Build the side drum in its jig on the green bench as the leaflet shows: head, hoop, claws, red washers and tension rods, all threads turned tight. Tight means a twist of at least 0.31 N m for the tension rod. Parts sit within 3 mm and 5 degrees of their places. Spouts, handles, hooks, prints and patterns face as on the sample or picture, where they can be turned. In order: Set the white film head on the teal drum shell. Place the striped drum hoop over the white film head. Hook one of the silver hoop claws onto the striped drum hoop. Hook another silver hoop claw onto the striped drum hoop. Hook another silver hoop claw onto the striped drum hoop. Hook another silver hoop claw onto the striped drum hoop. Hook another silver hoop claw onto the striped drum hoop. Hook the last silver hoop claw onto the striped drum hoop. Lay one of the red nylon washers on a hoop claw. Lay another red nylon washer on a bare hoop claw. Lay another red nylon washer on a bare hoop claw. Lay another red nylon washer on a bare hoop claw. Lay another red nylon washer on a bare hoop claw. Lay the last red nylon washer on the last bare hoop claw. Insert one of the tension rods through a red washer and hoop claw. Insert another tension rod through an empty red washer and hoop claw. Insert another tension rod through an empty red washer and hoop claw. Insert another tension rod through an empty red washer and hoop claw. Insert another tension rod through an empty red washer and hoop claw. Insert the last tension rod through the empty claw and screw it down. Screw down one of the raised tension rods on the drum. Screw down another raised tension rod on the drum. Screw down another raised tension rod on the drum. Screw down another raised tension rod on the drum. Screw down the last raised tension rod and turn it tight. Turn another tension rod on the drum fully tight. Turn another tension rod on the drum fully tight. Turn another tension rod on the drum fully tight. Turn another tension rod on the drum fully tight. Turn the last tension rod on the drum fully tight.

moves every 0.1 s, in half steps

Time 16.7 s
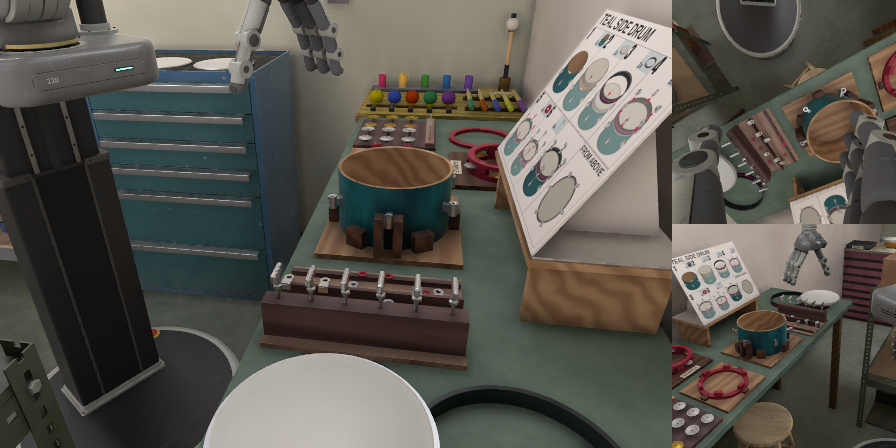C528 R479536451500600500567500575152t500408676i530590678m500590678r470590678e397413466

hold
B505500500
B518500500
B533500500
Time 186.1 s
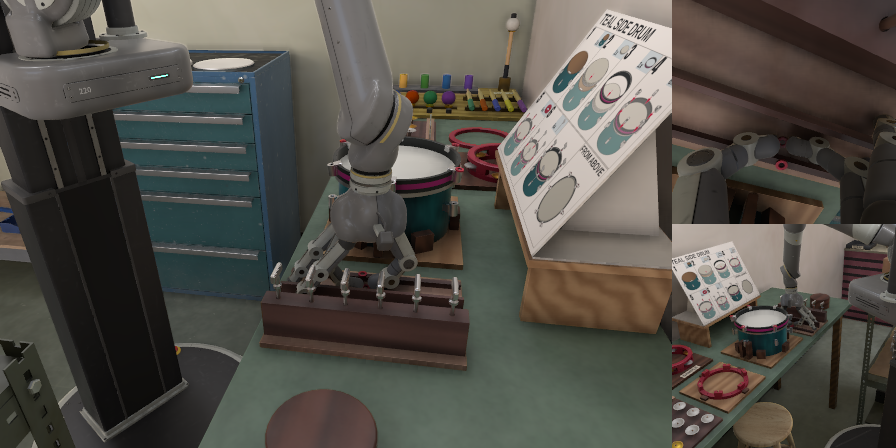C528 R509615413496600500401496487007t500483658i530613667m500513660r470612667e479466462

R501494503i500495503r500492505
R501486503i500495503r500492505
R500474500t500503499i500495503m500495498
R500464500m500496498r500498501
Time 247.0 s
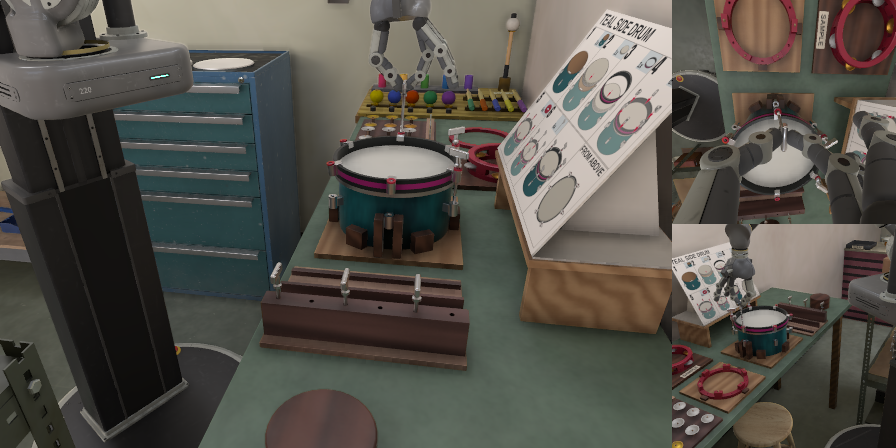C528 R533552502510599498597489479002t500487675i530594676m500512677r470595676e449428475

R500506500
hold
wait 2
R498500499
hold
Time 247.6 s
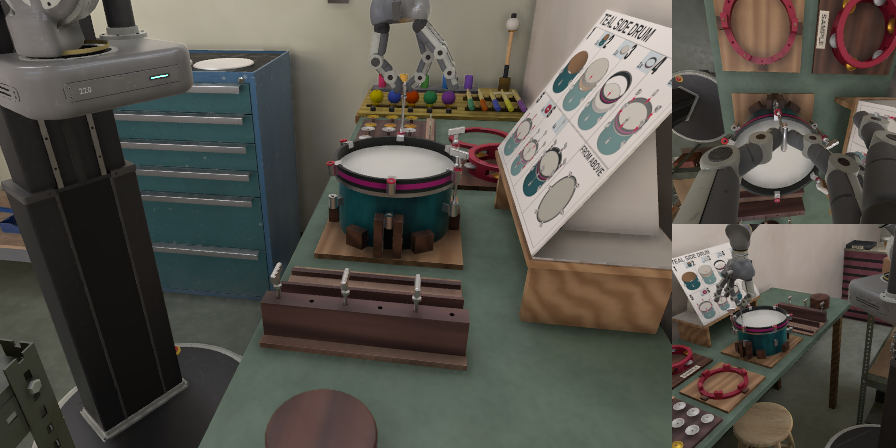C528 R533553502510599498597489479002t500487675i530594676m500512677r470595676e449428475

R497504501
R497508501
R498514499
R498520499
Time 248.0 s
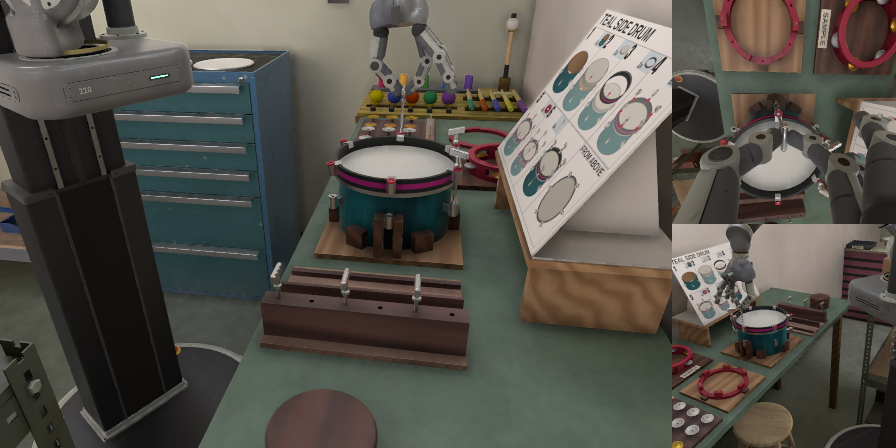C528 R533555502510599498597489479002t500487675i530594676m500512677r470595676e450429475

R498528499
R500532500
R498532499
R498532499
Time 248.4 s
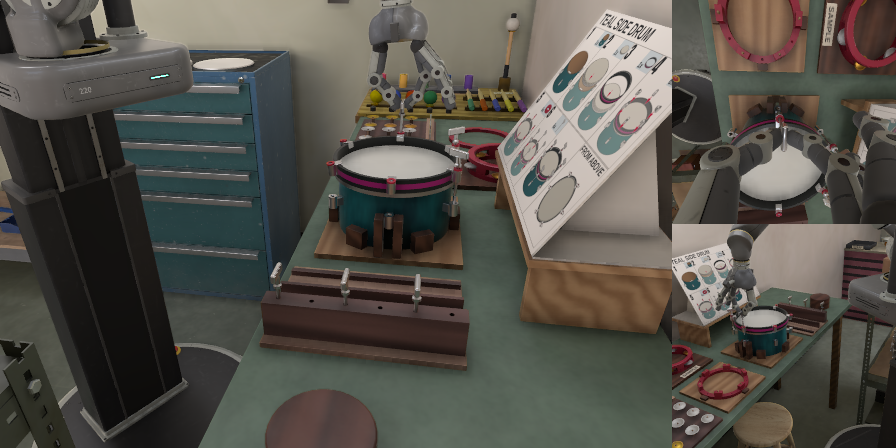C528 R532562502510599498597490479002t500487675i530594676m500512677r470595676e453431476

R498528499
R498526499
R498522499
R500518500
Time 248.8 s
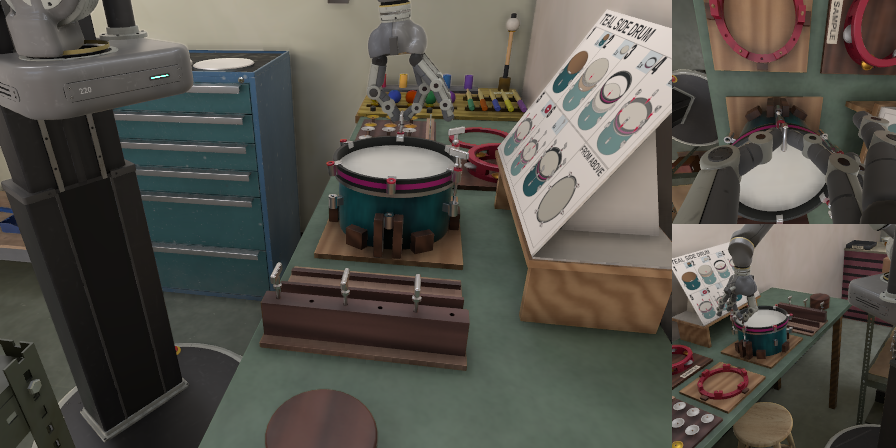C528 R532568502510599498597489479002t500487675i530594676m500512677r470595676e455434477

R500512500
R498510499500502500500
R498508499500516500500
R500504500500534500500
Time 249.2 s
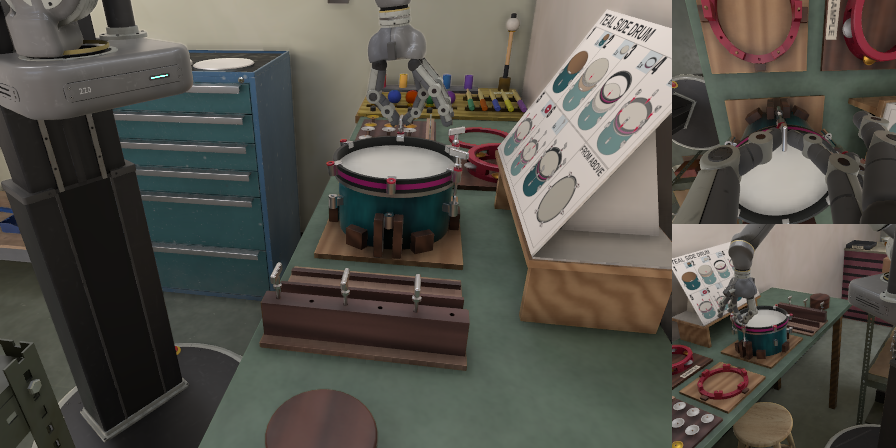C528 R532570502510599497595489471002t500487675i530594676m500512677r470595676e456435478

R500502500500558500500
R500502500500580500500
R500502500500590500500
R500500500500586500500
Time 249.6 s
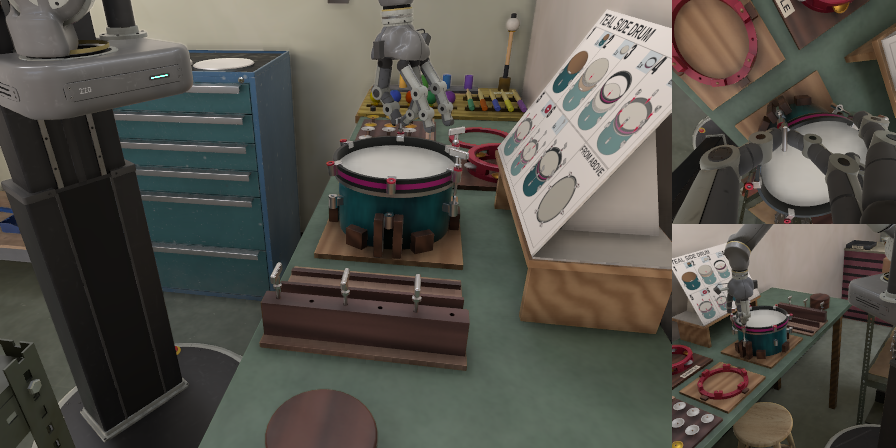C528 R532570502507599492562490422002t500487675i530594676m500512677r470595676e456436486

R500496500500568500500
R498494499500544500500
R498494499500522500500
hold
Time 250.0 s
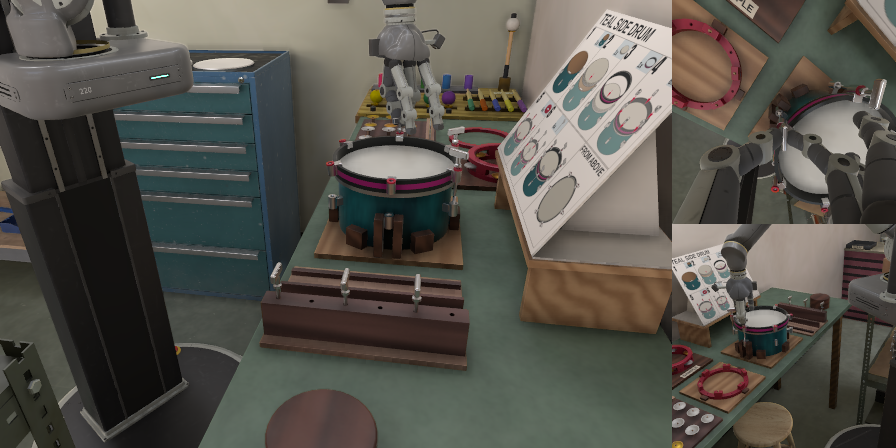C528 R532570502504599491537490408002t500487675i530594676m500512677r470595676e455438490

hold
R498500499
hold
R498498499
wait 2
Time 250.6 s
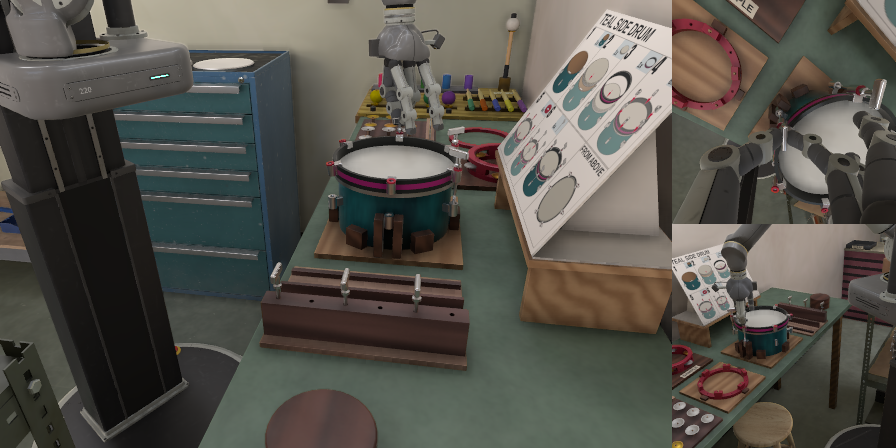C528 R532570502504599491537490408002t500487675i530594676m500512677r470595676e455438490

R500496500500502500500t500508497m500487495
R501494498498504499500t500502499m500497499
R501496498496508498500t500499500m500501500
R500496500496512498500t500498500m500502500
